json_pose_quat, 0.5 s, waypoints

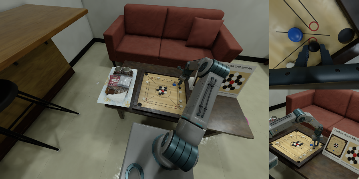R 686 -144 521, 0 0 -100, 81 -59 0, 27. Base. Camera -5 166 1264, 56 13 -82, 23 -97 0
{"arm": {"position": [0.686, -0.144, 0.521], "rotation": [0.000, 0.890, 0.455, -0.002], "gripper": 0.027}, "base": [0.000, 0.000, 0.000]}

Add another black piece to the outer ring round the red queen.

{"arm": {"position": [0.603, -0.072, 0.533], "rotation": [-0.001, 0.792, 0.610, -0.003], "gripper": 0.022}}
